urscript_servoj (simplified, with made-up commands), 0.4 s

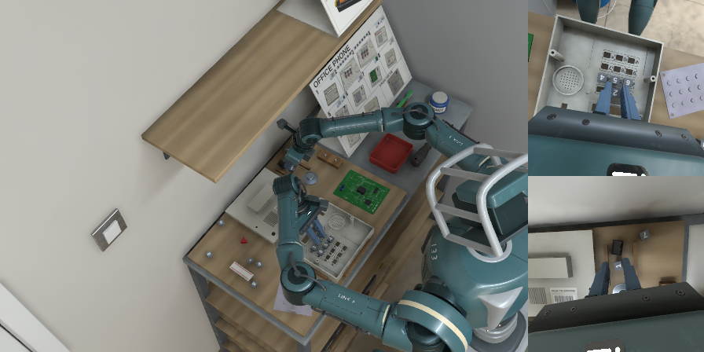R joints 90 18 -96 57 82 -68 -147, 668 -122 69, 34 5 -94, 14 -99 0, 24. L joints 85 13 -91 65 -69 104 -126, 448 50 63, -50 0 -87, 2 100 -1, 17. Torso joints 367. Base. Camera -26 770 1639, 38 -42 -82, -81 -59 -8
right: servoj([1.5680, 0.3098, -1.6736, 0.9940, 1.4287, -1.1824, -2.5582])
right: rq_move(199)
left: servoj([1.4879, 0.2192, -1.5951, 1.1391, -1.2038, 1.8120, -2.2027])
left: rq_move(216)
set_torso([0.367])
set_base([0.000, 0.000, 0.0000])

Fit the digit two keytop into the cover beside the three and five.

right: servoj([1.5546, 0.3356, -1.6724, 1.0327, 1.4209, -1.1667, -2.5411])
left: servoj([1.4683, 0.2085, -1.6016, 1.1237, -1.2156, 1.7940, -2.2054])
left: rq_move(229)
set_base([0.000, 0.000, -0.0001])
